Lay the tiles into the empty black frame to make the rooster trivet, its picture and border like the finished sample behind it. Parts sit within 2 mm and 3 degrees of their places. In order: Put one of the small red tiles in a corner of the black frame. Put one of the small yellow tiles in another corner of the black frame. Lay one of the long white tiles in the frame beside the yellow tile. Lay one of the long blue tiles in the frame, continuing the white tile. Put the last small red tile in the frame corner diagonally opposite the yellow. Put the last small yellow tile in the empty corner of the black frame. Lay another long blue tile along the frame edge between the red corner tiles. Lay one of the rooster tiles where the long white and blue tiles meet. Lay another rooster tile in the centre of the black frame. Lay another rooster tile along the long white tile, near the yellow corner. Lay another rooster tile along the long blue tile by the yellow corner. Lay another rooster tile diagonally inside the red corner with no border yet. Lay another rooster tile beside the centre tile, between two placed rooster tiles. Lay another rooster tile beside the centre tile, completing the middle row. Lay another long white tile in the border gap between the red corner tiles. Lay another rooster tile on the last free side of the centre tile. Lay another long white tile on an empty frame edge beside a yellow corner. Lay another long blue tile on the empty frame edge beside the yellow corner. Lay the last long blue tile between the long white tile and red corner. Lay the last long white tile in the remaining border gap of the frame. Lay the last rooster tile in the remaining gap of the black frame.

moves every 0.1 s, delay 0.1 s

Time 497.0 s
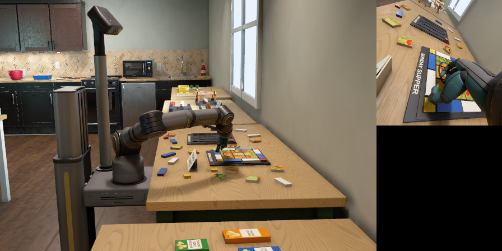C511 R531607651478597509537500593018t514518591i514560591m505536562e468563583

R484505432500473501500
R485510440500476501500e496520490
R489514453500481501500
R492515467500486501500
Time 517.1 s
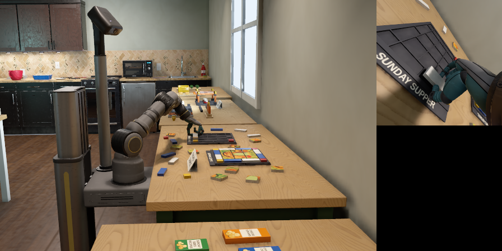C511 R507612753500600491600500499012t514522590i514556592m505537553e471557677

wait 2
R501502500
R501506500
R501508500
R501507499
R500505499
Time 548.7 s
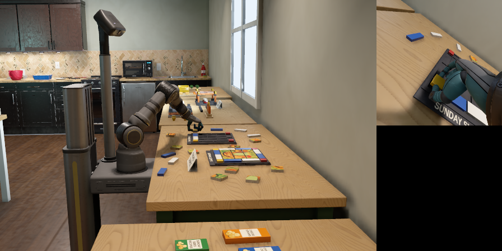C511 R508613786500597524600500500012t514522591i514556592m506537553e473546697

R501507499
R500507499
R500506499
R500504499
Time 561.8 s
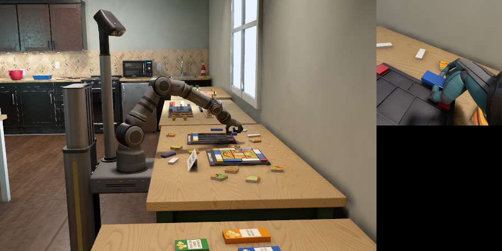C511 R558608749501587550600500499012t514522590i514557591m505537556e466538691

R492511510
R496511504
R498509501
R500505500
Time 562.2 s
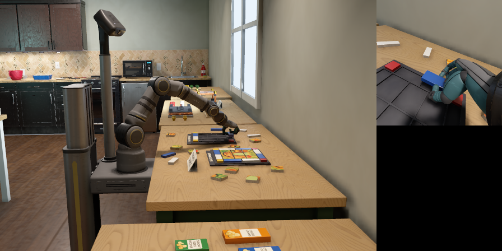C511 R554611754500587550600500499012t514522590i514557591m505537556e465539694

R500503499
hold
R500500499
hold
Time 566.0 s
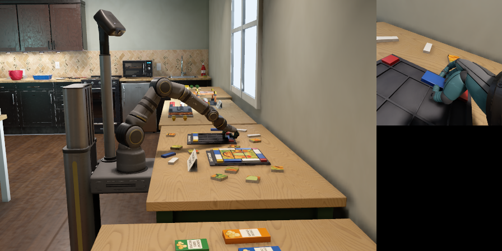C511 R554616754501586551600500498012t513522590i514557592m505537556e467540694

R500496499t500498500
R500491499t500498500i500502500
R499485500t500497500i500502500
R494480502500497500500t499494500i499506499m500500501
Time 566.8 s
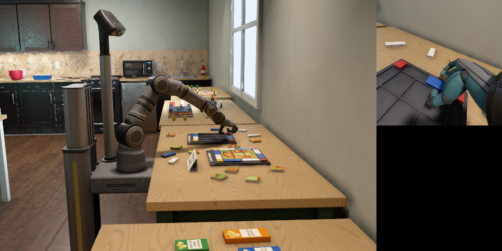C511 R549609756497587550600500506028t512511591i513568592m505537559e464537691

R443496526497470500500
R438498528497467499500m500500501
R437498528497466499500m500500501
R436499528498466499500
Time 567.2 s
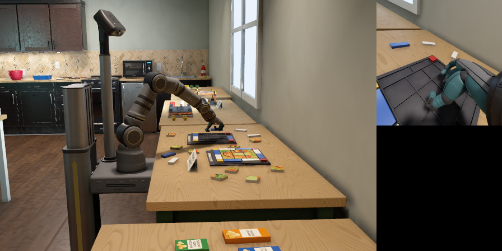C511 R530607764482589543592500539033t513508592i513570593m505536562e462533685

R436499528498467499500
R436499529498467498500
R436499529498467498500
R436499529498466498500
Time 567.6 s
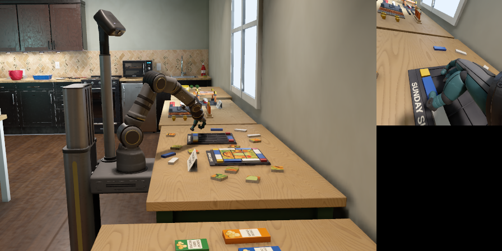C511 R507607774469590530569500572033t513508592i513570593m505536562e461533683

R437500528499467498500
R441504526499470498500
R448509523499473498500
R460512517500479498500
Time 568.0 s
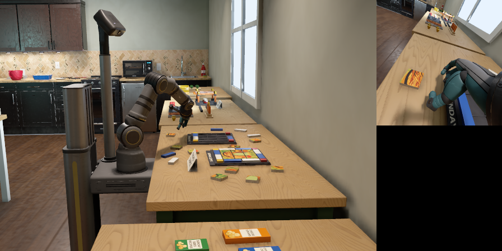C511 R485608784463592514536500593033t513508592i513570593m505536562e463535687

R472513512500485499500
R485512506
R494510502
R499506499
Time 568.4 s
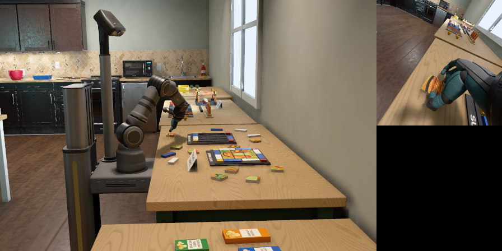C511 R473612789463593506516500599033t513508592i513570593m505536562e466538692

R500503499
R501501499
hold
hold
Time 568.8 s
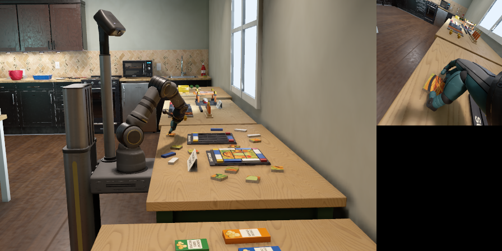C511 R472614789463593506515500599033t513508592i513570593m505536562e466539692

hold
R501504499
R501509499
R501511499
R500510499
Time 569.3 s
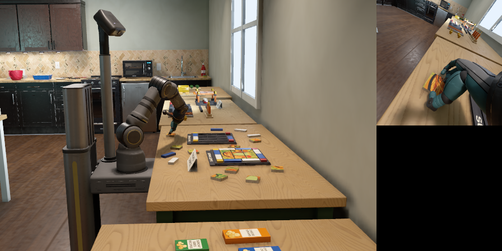C511 R473616789463593506515500599033t513508592i513570593m505536562e467539693

hold
hold
hold
hold
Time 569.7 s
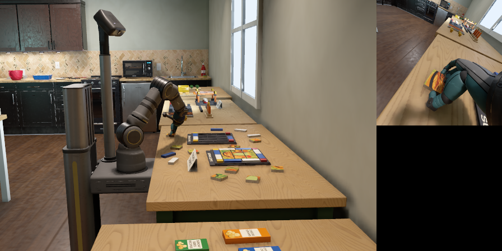C511 R473618789463593506515500599033t513508592i513570593m505536562e468540693

Rt500505498i500495498
Rt501510498i501490499
Rt500502500i500498500m500500499
Rt500503500i501497500m500500497
R501498499
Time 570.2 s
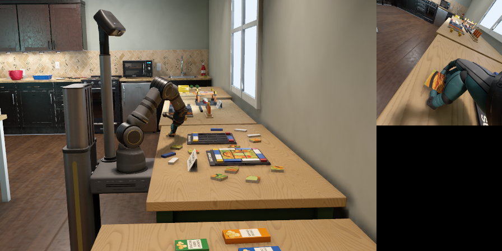C511 R473618789463593506515500599029t513510592i513568592m505536562e468540693

R501495499t500505499i500495498m500500497
R504489497m500500497
R510483494500499500500t500507498i500494498
R521479488500498500500m500500497
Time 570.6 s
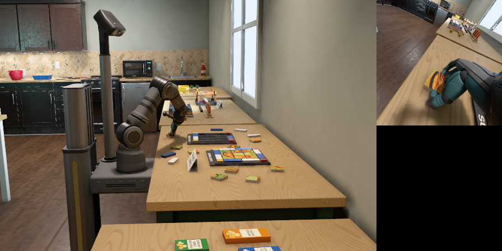C511 R473616789463593506515500599028t513511591i513567592m505537558e468540693

R533477481500497500500
R544479473500496500500
R554483468500495500500t500505499m500500498
R560489464500494500500
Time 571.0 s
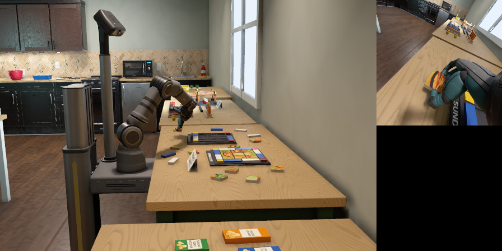C511 R485609782463593504512500599027t513512591i513568592m505537556e469539689

R562494463500494500500
R559499464500494500500m500501498
R554503468500495500500
R545507473500496500500
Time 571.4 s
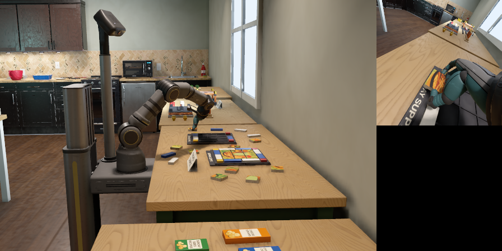C511 R506607769463593502504500600027t513512591i513568592m505537553e476543684

R533510480500497500500
R521511487500498500500
R510510494
R503507498
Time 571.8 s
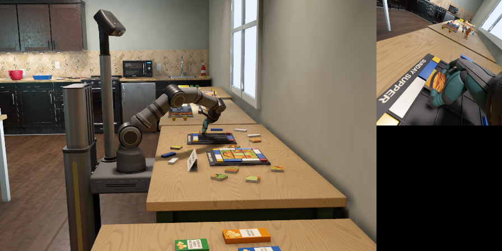C511 R517611763462593500501500600028t513512591i513568592m505538553e483549683

hold
R500501499
R500500499
hold
hold
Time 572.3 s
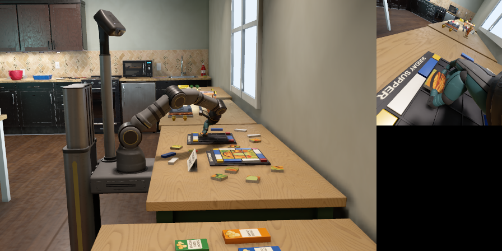C511 R518612763462593500501500600028t513512591i513568592m505538553e483550683

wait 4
R500502499
R500505499500501500500
R500507499
R500507499
R500506500
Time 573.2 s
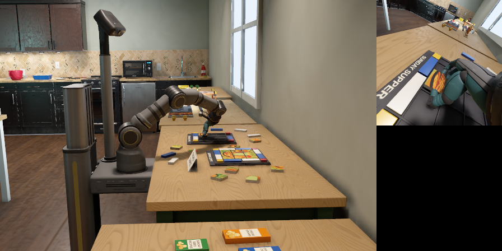C511 R518614763462593500501500600028t513512591i513568592m505538553e484551683

R500504500
R500502499
hold
hold
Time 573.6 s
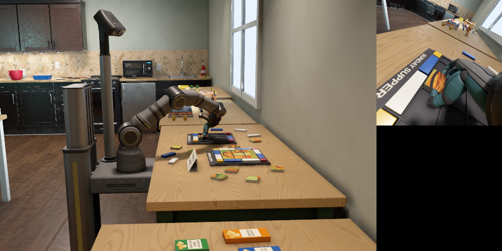C511 R517616763463593500502500600028t513512591i513568592m505538553e484551683

hold
R500500499t501503500i501495499
Rt500501500i500498500
R500499499t500499500i500501500
R500496499t499499500
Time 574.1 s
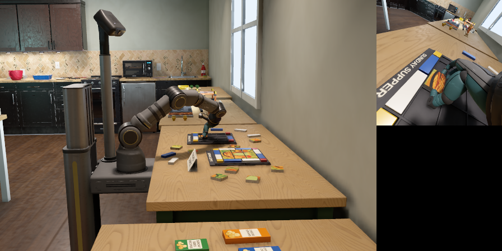C511 R518616763463593501502500600028t514512591i513568592m505538553e484551683

R500491500t499498500i500502501
R500485498t500498501i500502502
R502480492500503500500t500498501i500502502
R504479482500506500500t500498501i500500501m500499504
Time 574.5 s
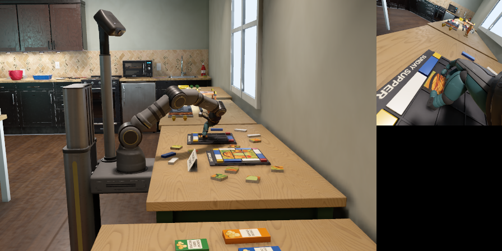C511 R517614763463593500502500600032t513510591i513571593m505538553e484550683

R508483467500510499500i500499500m500498506e483477480
R511489453500514499500i500499499m500499507
R515494440500518499500m500500505
R516497431500521499500m500501504
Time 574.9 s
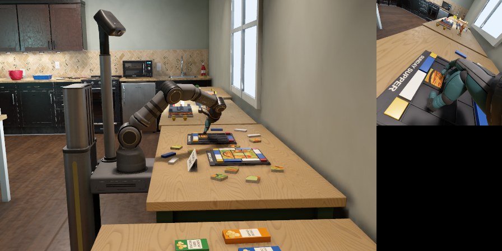C511 R520608753464593504512500599033t513508592i513571593m505536558e478543677

R517499426500522499500
R517500425499523498500
R518500425499523498500m500500501
R518500425498523499500
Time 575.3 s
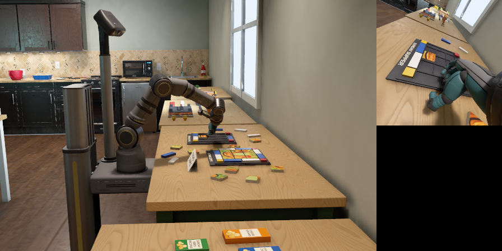C511 R526607729468594514538499593033t513508592i513571593m505537562e468535666

R518500425499523499500
R518500425499523499500
R517500425499523499500
R517499425498523499500
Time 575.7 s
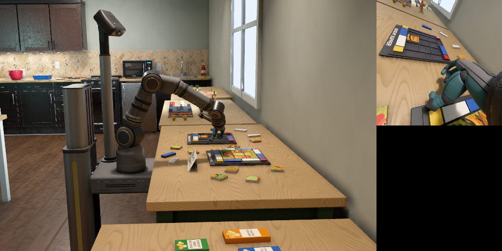C511 R532607703475594521563499578033t513508592i513571593m505537562e460531661

R517500426498523499500
R518499426498523499500
R518500426498523499500
R518500426498523499500
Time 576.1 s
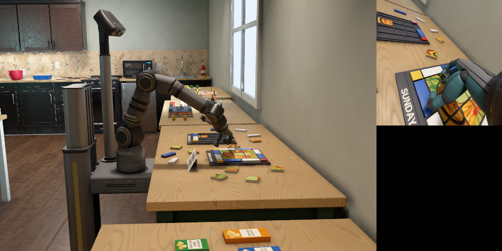C511 R538607677482595526582500557033t513508592i513571593m505537562e457530657

R517500426498523500500
R517500426498524500500
R518500426498524500500
R518500426498523499500
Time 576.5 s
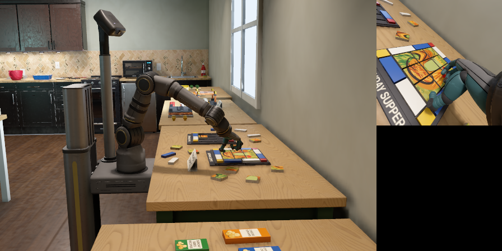C511 R545607651490596528595500532033t513508592i513571593m505537562e458532652

R518500426498523499500
R517500427498523500500
R517500427497524500500
R517501428497523500500
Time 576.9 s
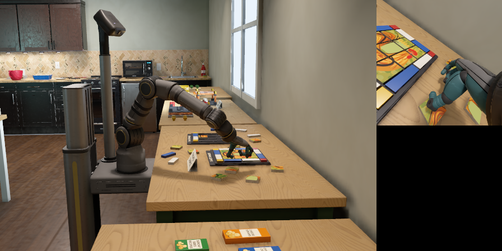C511 R551607624499596528600500504033t513508592i513571593m505537562e463536645

R516506433498521500500
R515511441498519500500
R512515456498515500500
R509515470498510500500
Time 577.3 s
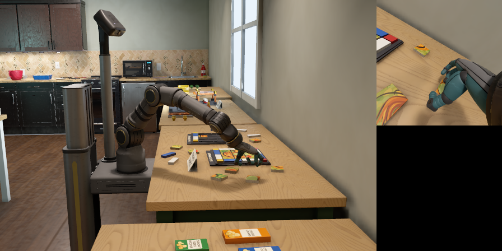C511 R557609600505597525598501478033t513508592i513571593m505537562e469544638

R505513484499506499500
R502509493
R500506498
R500504500500500500500
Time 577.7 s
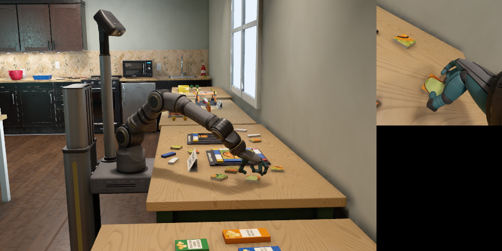C511 R559614592508597523595500469033t513508592i513571593m505537562e472549636

hold
hold
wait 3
R500499501
hold
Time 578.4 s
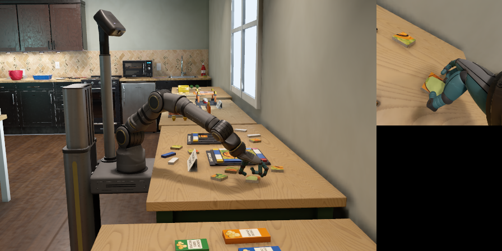C511 R559615592508597523595500468033t513508592i513571593m505537562e472549635

R500500501
R501500501
hold
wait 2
R499505500500499500500
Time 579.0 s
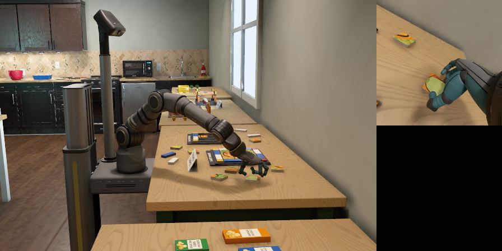C511 R559615592508597523595500469033t513508592i513571593m505537562e472549635

R499509500500498500500
R499511500
R500510500
hold
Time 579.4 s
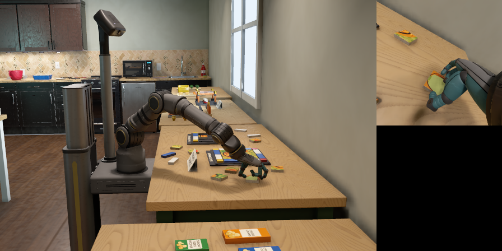C511 R559617592507597523595500470033t513508592i513571593m505537562e472549635

hold
hold
R500500501
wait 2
R500500500t500503499i500497499
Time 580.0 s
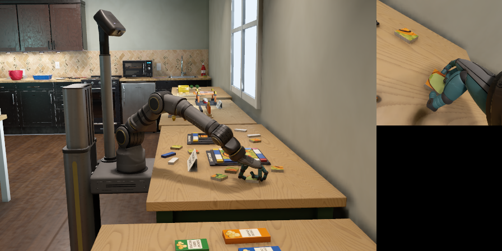C511 R559619592507597523595500470033t513508592i513571593m505537562e472550634

Rt501509499i501492499
Rt500505500i500499500
Rt500502500i500498500m500500498
R500499500t500503499i500497499m500500497
R500497500
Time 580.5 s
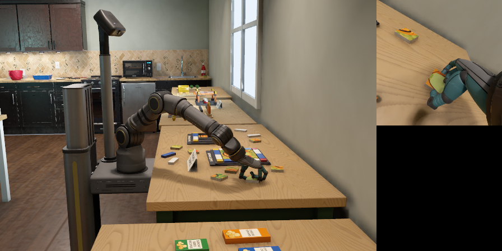C511 R559619592507597523595500470029t513511592i513569592m505537562e472550634

R500493501500499500500m500500497
R499486508500497500500t500505498i501494498
R498481517500495500500m500500497
R495477531500490500500t500505499
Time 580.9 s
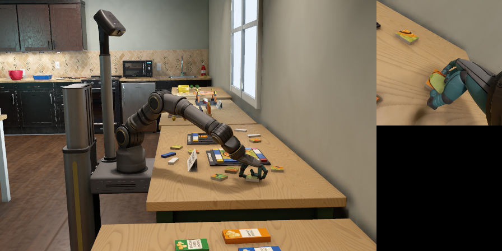C511 R559617593507597523596500471028t513511591i513568592m505537558e472549635

R493478545500486500500m500500497
R491481559500481500500
R489485567500479500500
R489491572500477501500m500501498
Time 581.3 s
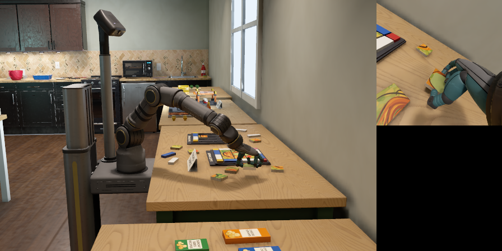C511 R556609607504597524599499486027t513512591i513568591m505537555e467542640

R488495574500477501500
R488499574500476501500
R488499574501476500500
R489500573501476500500
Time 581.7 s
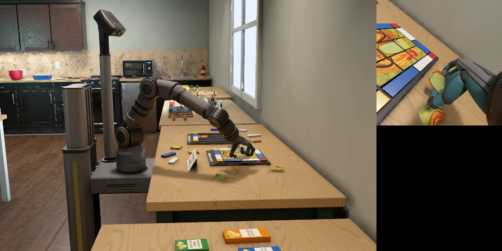C511 R552607633497597523599500514028t513512591i513568591m505538553e462535648

R489500573501477500500
R488500574500477501500
R488499574500477501500
R488499574500477500500
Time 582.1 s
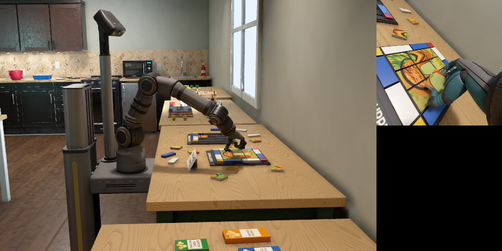C511 R548607659490597522591500541028t513512591i513568591m505538553e460532653

R489499573501477500500
R488500573501477500500
R488500573501477500500
R488499573500477500500
